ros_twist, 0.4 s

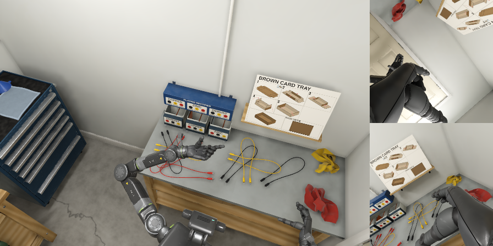R 425 -263 374, 31 85 -42, 94 -34 -1, 96, tips 15 -12 123, 21 106 124, 4 106 125, -13 107 122, -28 104 102. L 451 175 526, 25 -47 84, -43 73 54, 72, tips 15 12 123, 16 -106 124, 6 -44 74, -10 -40 66, -22 -39 60. Base. Camera -168 -120 1602, 48 35 -81, 58 -81 -1

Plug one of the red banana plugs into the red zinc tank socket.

right_twist: {linear: {x: 0.001, y: 0.000, z: 0.000}, angular: {x: 0.00, y: 0.00, z: 0.00}}
right_gripper: {position: 0.096}
right_thumb: {thumb_x: 0.000, thumb_y: 0.000, thumb_z: 0.000}
right_index: {index_x: 0.000, index_y: 0.000, index_z: 0.000}
right_middle: {middle_x: 0.000, middle_y: 0.000, middle_z: 0.000}
right_ring: {ring_x: 0.000, ring_y: 0.000, ring_z: 0.000}
right_little: {little_x: 0.000, little_y: 0.000, little_z: 0.000}
left_twist: {linear: {x: -0.018, y: -0.211, z: -0.222}, angular: {x: 1.48, y: -0.63, z: -0.05}}
left_gripper: {position: 0.072}
left_thumb: {thumb_x: 0.000, thumb_y: 0.000, thumb_z: 0.000}
left_index: {index_x: 0.000, index_y: 0.000, index_z: 0.000}
left_middle: {middle_x: 0.000, middle_y: 0.000, middle_z: 0.000}
left_ring: {ring_x: 0.000, ring_y: 0.000, ring_z: 0.000}
left_little: {little_x: 0.000, little_y: 0.000, little_z: 0.000}
cmd_vel: {linear: {x: 0.000, y: 0.000}, angular: {z: 0.000}}
